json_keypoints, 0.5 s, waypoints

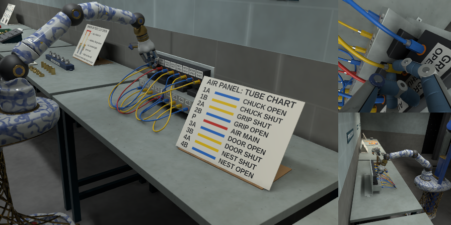R 742 25 197, 34 -1 -94, 94 -2 34, 17, tips 0 28 101, 11 -2 143, -11 -1 142. Base. Camera -236 -1452 609, 56 75 -36, 81 -59 2
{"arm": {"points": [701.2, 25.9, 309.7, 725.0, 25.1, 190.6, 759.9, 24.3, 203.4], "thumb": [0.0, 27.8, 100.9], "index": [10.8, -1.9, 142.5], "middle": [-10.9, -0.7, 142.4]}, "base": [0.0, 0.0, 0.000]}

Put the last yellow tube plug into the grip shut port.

{"arm": {"points": [697.5, 26.4, 305.3, 738.0, 25.0, 191.8, 758.1, 24.9, 201.1], "thumb": [0.0, 27.7, 100.9], "index": [-7.1, -2.8, 132.5], "middle": [7.6, -0.8, 132.4]}, "base": [0.1, 0.0, 0.000]}
